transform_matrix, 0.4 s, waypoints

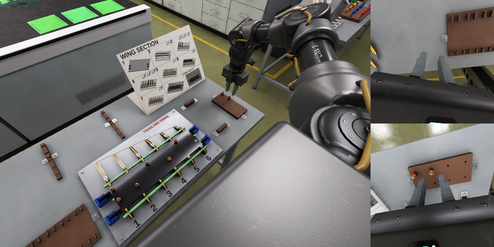R 483 -641 924, -1 0 -100, -100 -7 1, 28. L 371 448 973, 0 0 -100, -29 -96 0, 26. Base. Camera 109 -48 1520, 48 -39 -79, -63 -78 0
right matrix: 0.067 -0.998 -0.005 0.483 -0.998 -0.067 0.001 -0.641 -0.001 0.005 -1.000 0.924; gripper: 0.028
left matrix: 0.957 -0.291 0.000 0.371 -0.291 -0.957 0.002 0.448 0.000 -0.002 -1.000 0.973; gripper: 0.026
base: 0.000 0.000 0.000

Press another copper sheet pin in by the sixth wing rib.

right matrix: 0.066 -0.998 -0.001 0.485 -0.998 -0.066 -0.005 -0.646 0.005 0.001 -1.000 0.924
left matrix: 0.957 -0.291 0.000 0.371 -0.291 -0.957 0.001 0.448 -0.001 -0.001 -1.000 0.973
